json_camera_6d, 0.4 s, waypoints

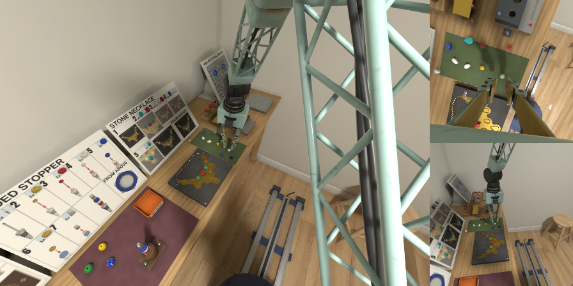R 74 6 877, -2 66 75, 93 29 -23, 26. Camera 730, 0 -66 -75
{"arm": {"position": [0.074, 0.006, 0.877], "rotation": [0.363, -0.697, 0.618, 0.931, 0.285, -0.226], "gripper": 0.026}}

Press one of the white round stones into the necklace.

{"arm": {"position": [0.079, 0.005, 0.886], "rotation": [0.361, -0.708, 0.607, 0.932, 0.280, -0.229], "gripper": 0.027}}
